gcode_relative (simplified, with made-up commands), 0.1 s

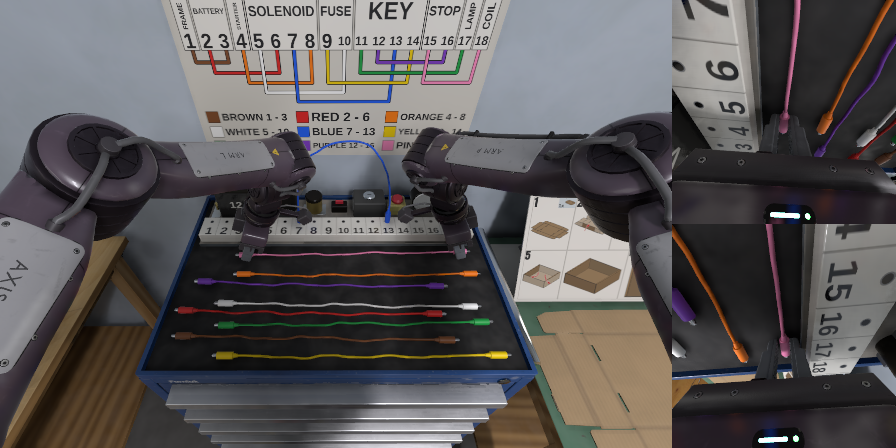R 610 -273 15, 0 -38 -93, 100 0 0, 15. L 601 197 15, -1 37 -93, -100 -2 0, 11. Base. Head 0 46. Camera 137 0 584, 70 0 -72, 0 -100 0

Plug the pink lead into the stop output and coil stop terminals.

T1 G91 G1 X0.0 Y0.0 Z0.0 A0.0 B0.0 C0.0 S0.0
T2 G91 G1 X0.0 Y0.0 Z0.0 A0.0 B0.0 C0.0 S0.0
